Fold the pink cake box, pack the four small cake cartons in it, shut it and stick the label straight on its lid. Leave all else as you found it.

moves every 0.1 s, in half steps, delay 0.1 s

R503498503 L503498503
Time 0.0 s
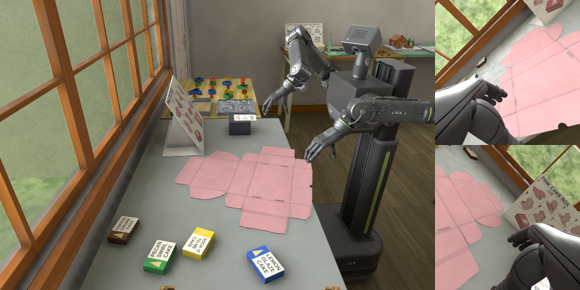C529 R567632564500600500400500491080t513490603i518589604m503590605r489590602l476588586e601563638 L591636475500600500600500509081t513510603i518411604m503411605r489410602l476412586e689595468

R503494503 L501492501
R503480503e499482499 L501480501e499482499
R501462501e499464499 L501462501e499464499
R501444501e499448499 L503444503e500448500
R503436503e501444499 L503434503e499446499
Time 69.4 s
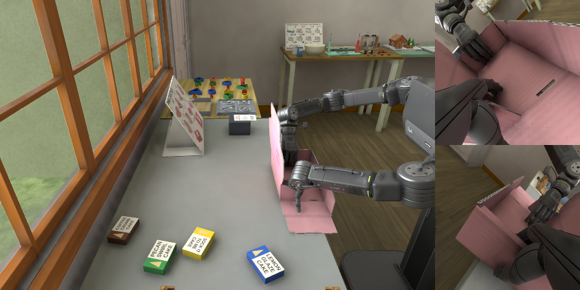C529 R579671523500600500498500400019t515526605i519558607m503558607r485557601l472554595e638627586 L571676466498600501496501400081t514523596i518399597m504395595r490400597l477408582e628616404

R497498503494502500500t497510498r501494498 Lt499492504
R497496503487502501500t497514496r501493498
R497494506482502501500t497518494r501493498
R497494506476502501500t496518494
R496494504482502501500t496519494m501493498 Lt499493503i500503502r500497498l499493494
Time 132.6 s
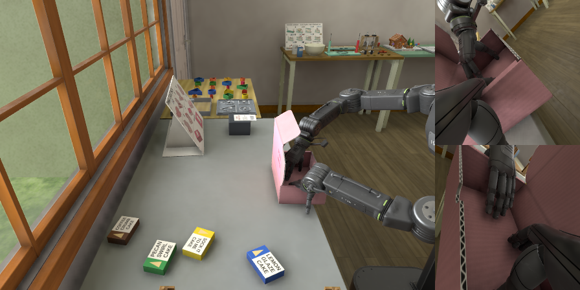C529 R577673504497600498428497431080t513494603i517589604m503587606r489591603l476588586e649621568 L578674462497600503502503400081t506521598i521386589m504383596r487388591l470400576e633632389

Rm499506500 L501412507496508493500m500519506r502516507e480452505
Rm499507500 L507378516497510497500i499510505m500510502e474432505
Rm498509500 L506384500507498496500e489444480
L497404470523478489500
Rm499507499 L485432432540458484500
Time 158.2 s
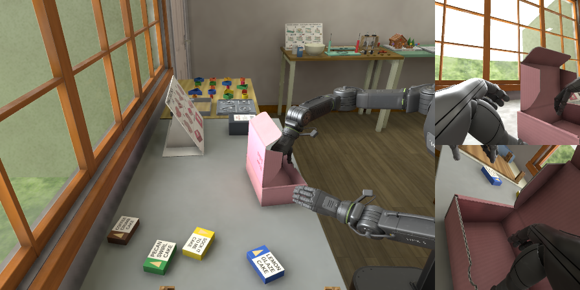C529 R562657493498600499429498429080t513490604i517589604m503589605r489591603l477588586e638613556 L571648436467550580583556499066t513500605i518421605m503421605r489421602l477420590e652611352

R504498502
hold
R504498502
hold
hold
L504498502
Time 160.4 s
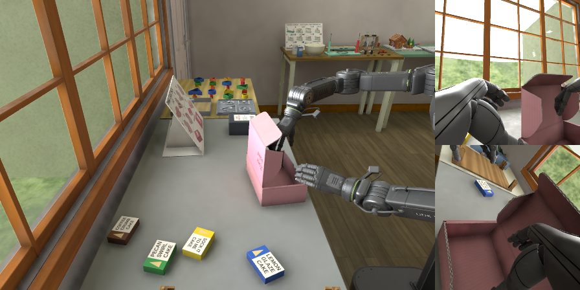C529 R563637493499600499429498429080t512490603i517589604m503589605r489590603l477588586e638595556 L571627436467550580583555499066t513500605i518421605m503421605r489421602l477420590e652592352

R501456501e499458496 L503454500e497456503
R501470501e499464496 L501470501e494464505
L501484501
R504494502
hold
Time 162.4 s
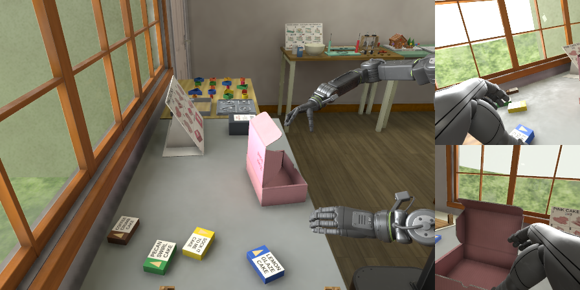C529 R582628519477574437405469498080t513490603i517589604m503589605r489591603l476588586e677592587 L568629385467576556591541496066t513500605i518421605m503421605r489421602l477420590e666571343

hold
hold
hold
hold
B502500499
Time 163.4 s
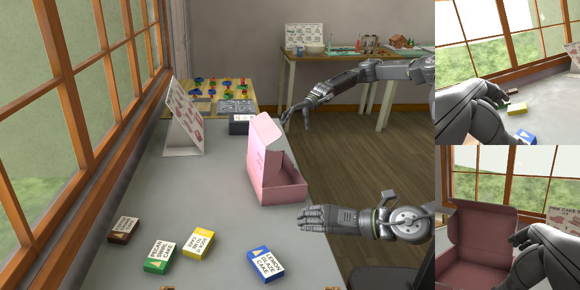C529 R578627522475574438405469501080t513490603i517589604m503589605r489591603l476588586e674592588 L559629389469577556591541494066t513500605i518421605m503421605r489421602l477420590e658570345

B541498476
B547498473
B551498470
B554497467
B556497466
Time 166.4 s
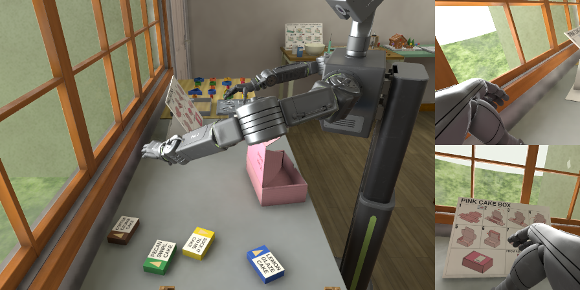C529 R521628593454574451412469536080t513490603i517589604m503589605r489591603l476588586e635592619 L450633470488586550585535460075t513505605i518417605m503417605r489417602l477419589e527568400

L479516462473488503500l499495497
L485514470477490502500e494498508
L487514471479492501500i500499500e496508504
L490516471477492499500e497518500
L487518468477492499500e500522497
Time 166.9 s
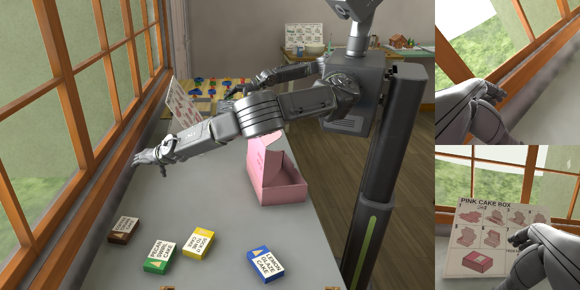C529 R521628593454574451412469536080t513490603i517589604m503589605r489591603l476588586e635592619 L445637461484594531588528462081t513510603i518411604m503410605r489410602l476412586e526566402

L473528451463484502500e493532504
L459542426448478502500e484538515
Re497502500 L445554406435472501500e473542533
L441562396431470496500e463540554
L437566395431470493500e454548573
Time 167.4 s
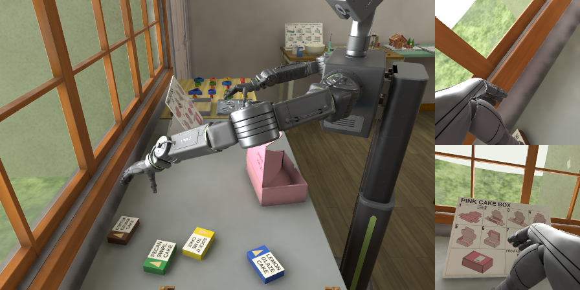C529 R521628593454574451412469536080t513490603i517589604m503589605r489590603l476588586e635592619 L437646446482598496593515467081t513510603i518411604m503410605r489410602l476412586e524572403

L440568398434470491500
L459548426452478493500
hold
L496504487
hold
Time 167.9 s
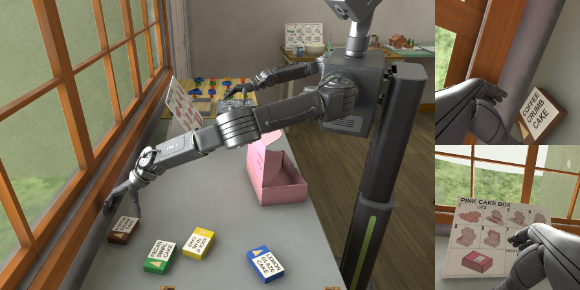C529 R521628594454574451412469536080t513490603i517589604m503589605r489591603l476588586e635592619 L428657429492591459598500480081t513510603i518411604m503410605r489410602l476412586e517580417

hold
L493526498t500494501i500502501m500502500r500502500l500501501
L486550497i500505501m500505500r500505500l500503502
L486562497t500495501
L493556498i500504500m500505500r500504500
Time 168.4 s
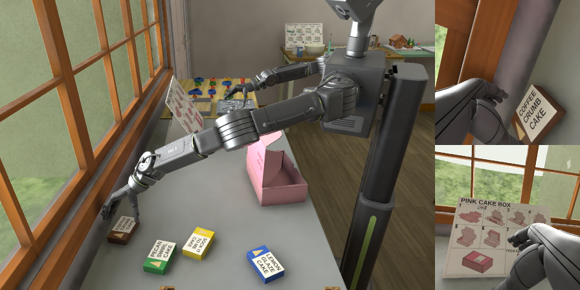C529 R521628593454574451412469536080t513490603i517589604m503589605r489591603l476588586e635592619 L426662428492591459598500480078t513505604i518415605m503414605r489414602l476414587e515583420

L500548500t500495501i500501500m500501500l500502501
L503542500t500491501i500503501m500501500r500502500l500502501
L504528499t500501500i500501500m500501500
Lt500503499i500500499
Lt500505499i500499499
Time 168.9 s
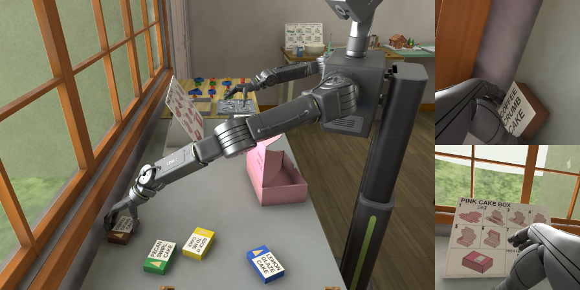C529 R521628593454574451412469536080t513490603i517589604m503589605r489591603l476588586e635592619 L426672428491591459598500480070t513501605i518419606m503417605r489417602l477417588e515592427

Li500499500
hold
hold
hold
L503496500
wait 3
Lt500495500i500504500m500505500r500504500l500501501
hold
Lt500495500i500504500m500505500r500504500l500502501
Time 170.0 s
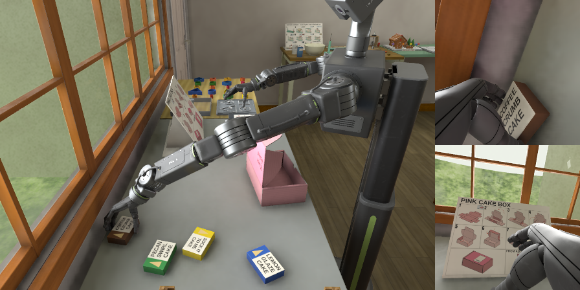C529 R521628593454574451412469536080t513490603i517589604m503589605r489591603l476588586e635592619 L425672428491591459598500480072t513503604i518419606m503418605r489418602l477417588e515592427

Lt500495500i500504500m500505500r500504500l500504502
Lt500495500i500504500m500505500r500505500l500505502
Lt500495500i500504500m500505500
Lt499500500i500504500m500500499r500505500l500504501
Lt500497500i500501500m500501500r500505500l500505501
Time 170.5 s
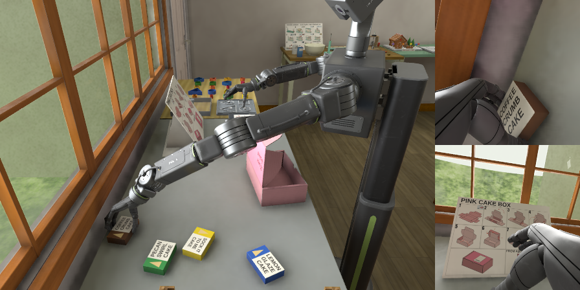C529 R521628593454574451412469536080t513490603i517589604m503589605r489591603l476588586e635592619 L425672428491591459598500480059t513496604i518425605m503425605r489425602l477423591e515592427

Lt500491500i500502500m500502500
Lt501484500i500504500m500503500r500501500
Lt500484500i500506501m500503500
Lt500484499i500507500m500505500l500502500
Lt500486499i500508500
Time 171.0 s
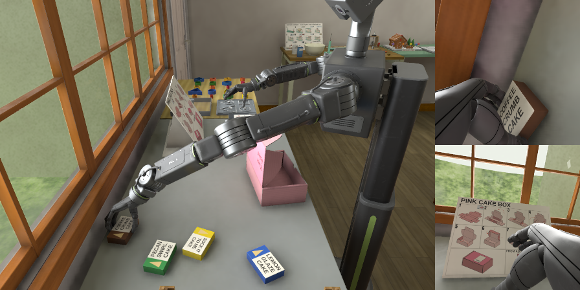C529 R521628594454574451412469536080t513490603i517589604m503589605r489591603l476588586e635592619 L425672428491591459598500480056t513494605i518425606m503425605r489426602l477428592e515592427

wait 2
L504480499
L506460500
L507432502
L512416507500502500500e504438458
L532414525500512500500
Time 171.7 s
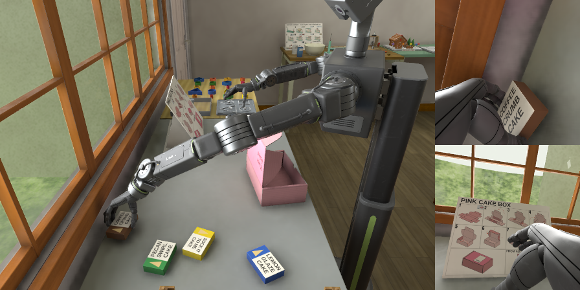C529 R521628593454574451412469536080t513490603i517589604m503589605r489591603l476588586e635592619 L426665428491591459598500480056t513494605i518426606m503426605r489426602l477430592e515588424

L556424546500522500500
L576436563500530500500
L585446571500532500500t499486499r500502500
L589452575501534499500
Re497500500 L591456577501534499500e530476456
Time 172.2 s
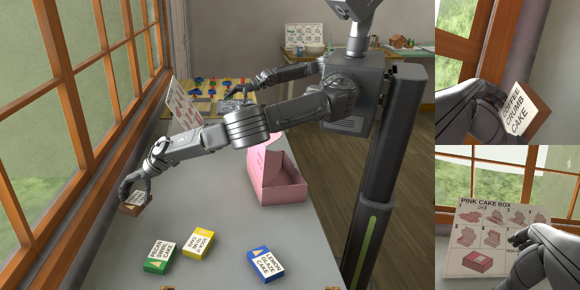C529 R521628593454574451412469536080t513490603i517589604m503589605r489590603l476588586e635592619 L438650439483590460593501463056t513494605i518426605m503425606r489428602l477430592e521576409

L591456577500536497500
L585458574500534497500r500502500
L562470552500524497500
L533484527
hold
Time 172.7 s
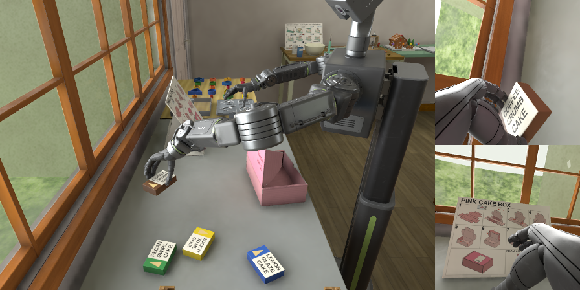C529 R521628593454574451412469536080t513490603i517589604m503589605r489591603l476588586e635592619 L454642453475590465582500443056t512494605i518426605m503425606r489431602l477430592e527572400

L504500502500502500500t501487499r500502500
hold
L503498500
B499500501
Lr500499500 B496497508
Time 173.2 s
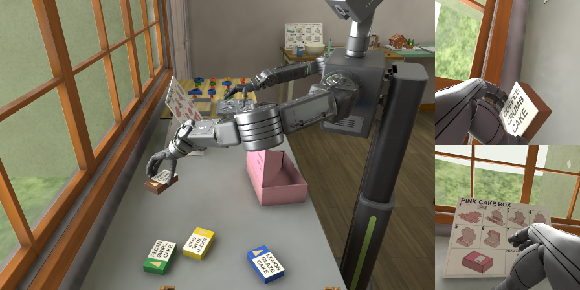C529 R521628593454574451412469536080t513490603i517589604m503589605r489591603l476588586e635592619 L455642454475591466581500442056t513494605i518426605m503425606r489433602l477430592e527572400

B489491522
B481484539
B474479553
B469475563
B466472569
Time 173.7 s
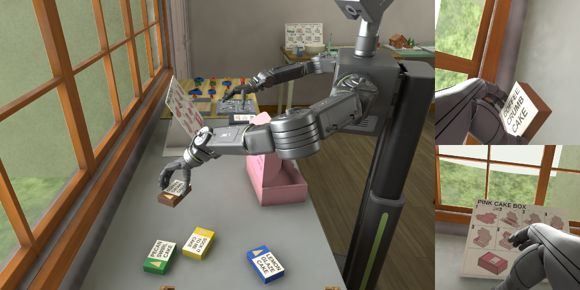C529 R519628582461574446408469524080t513490603i517589604m503589605r489591603l476588586e631592621 L471642435480591463588500453056t513494605i518425605m503425606r489432602l477430592e546572392

B465471571
B467472569
B470475562
B475479551
B482485537
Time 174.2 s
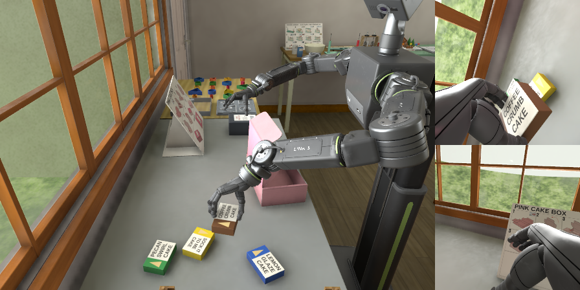C529 R522628561475574438405469501080t513490603i517589604m503589605r489591603l476588586e619592625 L511642407489590459597500475056t513494604i518425605m503425606r489432602l477430592e594572383

B490492521
hold
hold
hold
hold
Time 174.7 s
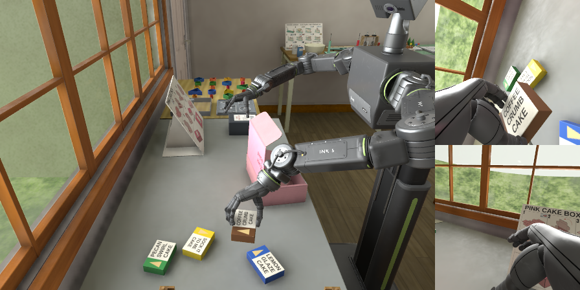C529 R522628556478574436405469496080t513490603i517589604m503589605r489590603l476588586e615592626 L519642402492591458598500481056t513494604i518425605m503425606r489432602l477430592e608572383

hold
hold
hold
hold
L517456530500506500500
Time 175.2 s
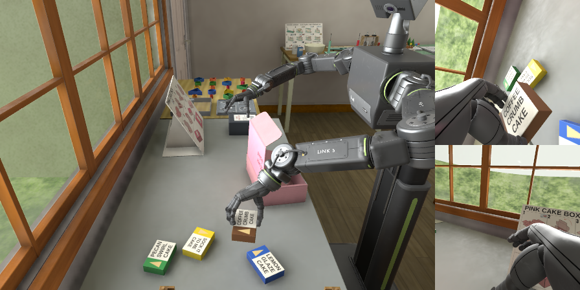C529 R523628556478574436405469496080t513490603i517589604m503589605r489591603l476588586e616592626 L520642402492591458598500481056t513494604i518425605m503425606r489432602l477430592e608572383

L538410561500510500500
L554374584500514500500
L558366591500516500500
L558368594500520500500
L558376597500528500500e511464500
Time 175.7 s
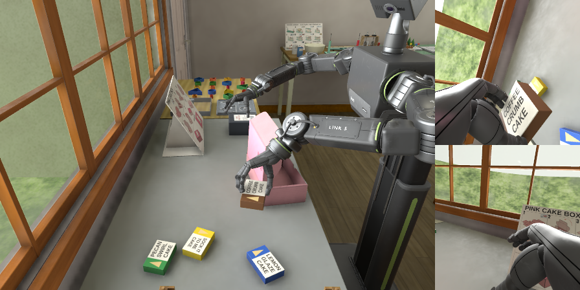C529 R523628556478574436405469496080t513490603i517589604m503589605r489591603l476588586e616592626 L528622415488590459596501472056t513494604i518425605m503425606r489432602l477430592e613569380

L558396600499540499500e510470499
L559418601499554499500e510476499
L558438600500562497500
L555450597501566499500
L552456594501568499500
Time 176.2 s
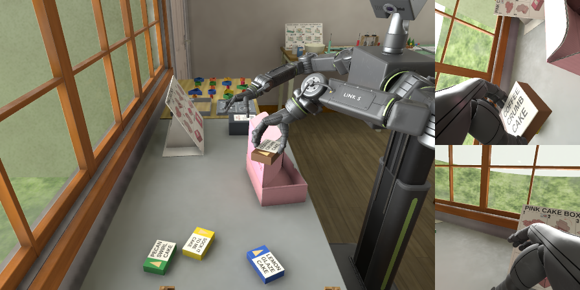C529 R522628556478574436405469496080t513490603i517589604m503589605r489591603l476588586e616592626 L539603437475590465581500441056t513494604i518425605m503425606r489432602l477430592e616563380

L551458592501568499500
L549458591501568499500
L549458591501568499500
L551460592501568499500e475472515
L551464592503568500500e471470519
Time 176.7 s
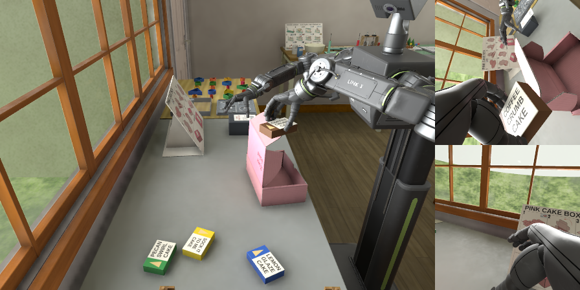C529 R522628556478574436405469496080t513490603i517589604m503589605r489590603l476588586e616592626 L549594457462591481543499410056t513494604i518425605m503425606r489432602l477430592e615560381

L555480594503568500500e465474521
L562504595501568501500e460482524
L572538597500568500500
L579566599501568499500
L579588599501562499500
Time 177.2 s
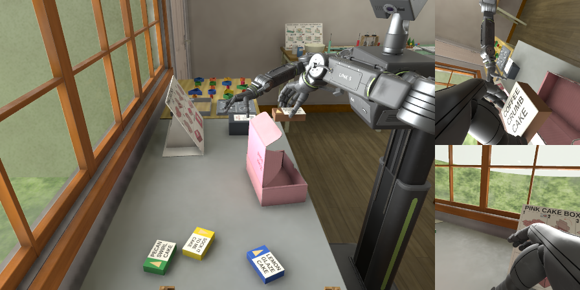C529 R522628556478574436405469496080t513490603i517589604m503589605r489591603l476588586e616592626 L561594478457590502494499400056t513494604i518425605m503425606r489432602l477430592e607555385

L570602596501552499500
L535620582501522499500
L498634568501488499500
L467644553501462499500
L450646546503448500500
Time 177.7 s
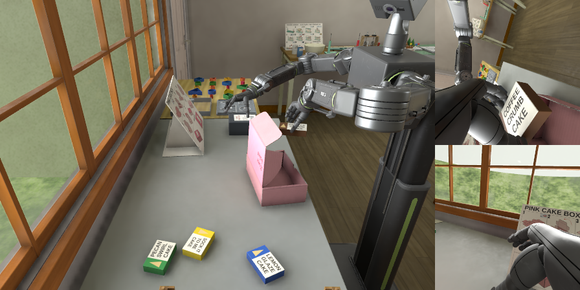C529 R522628556478574436405469496080t513490603i517589604m503589605r489591603l476588586e616592626 L569619496459591509475499403056t513494604i518425605m503425606r489432602l477430592e590560397

L443648542503440500500
L444640539503440503500
L461598528503456503500
hold
L498514504
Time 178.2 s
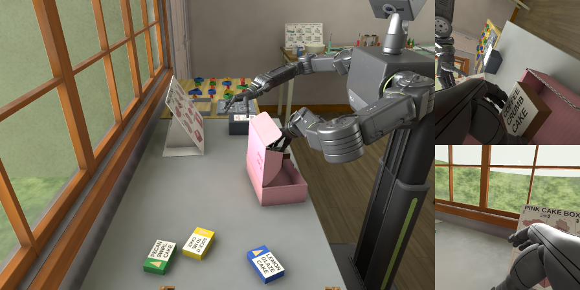C529 R522628556478574436405469496080t513490603i517589604m503589605r489591603l476588586e616592626 L557647504459591494513500401056t513494604i518425605m503425606r489432602l477430592e578586410

Li499508500m501506499r500501500
hold
hold
hold
L500500497
L499500496
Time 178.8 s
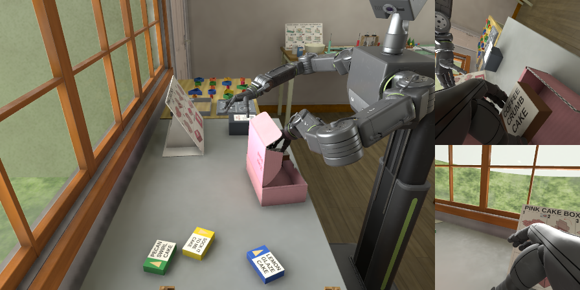C529 R522628556478574436405469496080t513490603i517589604m503589605r489591603l476588586e616592626 L557648504458591494515500401056t513494604i517426605m504426605r489432602l477430592e578589411

hold
hold
hold
L501526499500498500500
L503552497e504530507
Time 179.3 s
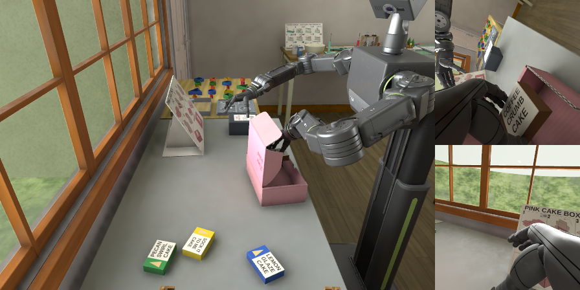C529 R522628556478574436405469496080t513490603i517589604m503589605r489591603l476588586e616592626 L557648504458591494515500401056t513494604i517426605m504426605r489432602l477430592e578588411

L504576499500498500500e507546510
L504582499e509550513
L504584499e511552512
L503578497
L503560497
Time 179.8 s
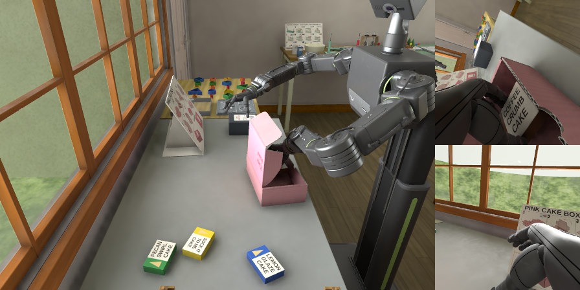C529 R522628556478574436405469496080t513490603i517589604m503589605r489591603l476588586e616592626 L557664504458591493516500401056t513494604i517426605m504426605r489432602l477430592e579597413

L501542499
L501522499
hold
Lt503485499i500507500m500504499r500499500
L500512497
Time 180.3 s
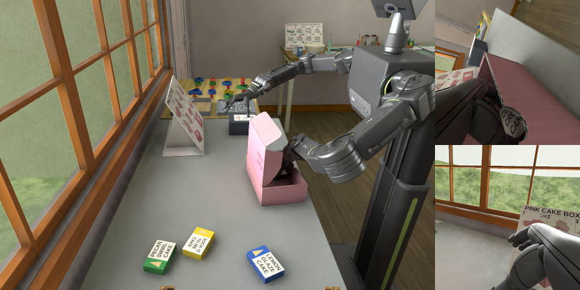C529 R523628556478574436405469496080t513490603i517589604m503589605r489590603l476588586e616592626 L557670504457590494516501401056t511495604i516426605m503426605r489433602l477430592e581603414

Lt502485500i501507500m500504500
Lt502489500i501505500m501503500
Lt501496500i500502500m500501500
Lt500501500i500499500m501500500
Lt500501500m500499500r500498500l500498500
Lt501502500i500498500m500498500r500497500l500497500
Lt501502500i500498500m500497500r501496501
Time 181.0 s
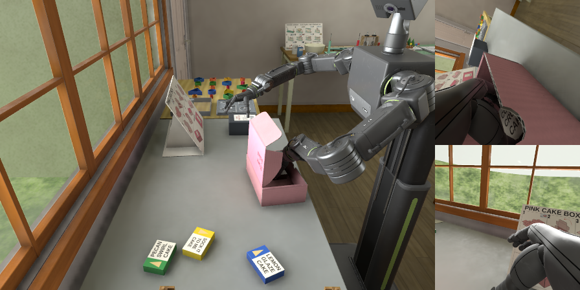C529 R523628556478574436405469496080t513490603i517589604m503589605r489591603l476588586e615592626 L557671504457590494516501401060t510497604i516425605m503425604r488432601l477428592e581603414

Lt501506500i500495500m500495500r501493501l500496499
Lt501507500i501494500m501494500r501486501l500493498
Lt501505501m501496501r501484501
Lr502484500l500495498
Lr502493500l500497499
